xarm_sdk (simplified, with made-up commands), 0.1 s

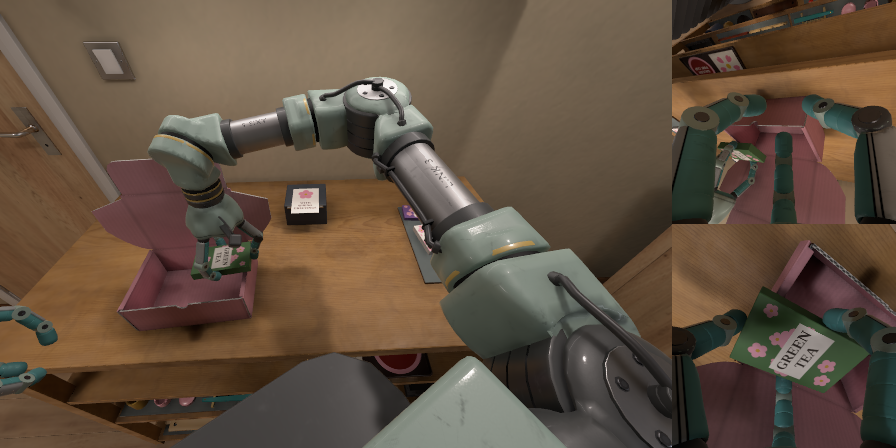R 511 -58 117, -1 0 -100, 38 92 -1, 76, tips 0 -44 146, 40 24 146, -40 23 146. L 442 229 150, 3 -42 -91, 28 87 -40, 38, tips 0 27 147, 23 -13 146, -23 -14 147. Base. Head -33 42. Camera 96 -44 530, 62 -41 -67, -55 -84 0
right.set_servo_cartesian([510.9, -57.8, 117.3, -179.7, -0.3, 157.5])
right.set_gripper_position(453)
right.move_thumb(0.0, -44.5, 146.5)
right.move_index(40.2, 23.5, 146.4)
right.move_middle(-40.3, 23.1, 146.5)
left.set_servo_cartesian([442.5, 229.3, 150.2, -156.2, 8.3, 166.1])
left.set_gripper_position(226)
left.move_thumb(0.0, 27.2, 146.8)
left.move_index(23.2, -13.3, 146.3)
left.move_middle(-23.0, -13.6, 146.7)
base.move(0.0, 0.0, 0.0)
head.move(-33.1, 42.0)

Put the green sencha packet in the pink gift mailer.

right.set_servo_cartesian([539.6, -6.4, 117.0, -180.0, 0.0, 154.6])
right.set_gripper_position(366)
right.move_thumb(0.0, -36.7, 145.3)
right.move_index(27.4, 18.9, 144.4)
right.move_middle(-26.8, 17.0, 144.4)
left.set_servo_cartesian([442.4, 229.3, 150.2, -156.2, 8.3, 166.1])
left.set_gripper_position(230)
left.move_thumb(0.0, 27.4, 146.9)
left.move_index(23.8, -13.6, 146.5)
left.move_middle(-23.3, -13.8, 146.8)
base.move(0.1, 0.0, 0.0)
head.move(-33.0, 42.0)
